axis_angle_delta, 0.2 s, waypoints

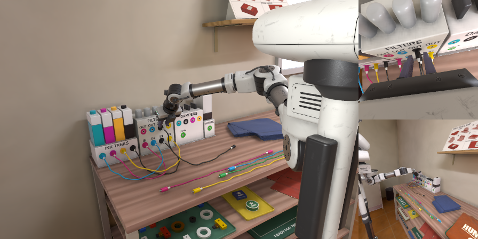R 967 33 146, 65 0 -76, 1 -100 0, 27. Base. Camera -79 507 532, 84 -45 -31, -49 -87 -6

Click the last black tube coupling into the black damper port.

position: -2.5 -2.3 1.6; rotation: -0.06 -0.05 -1.00 6.5
base: 0.1 0.0 0.0
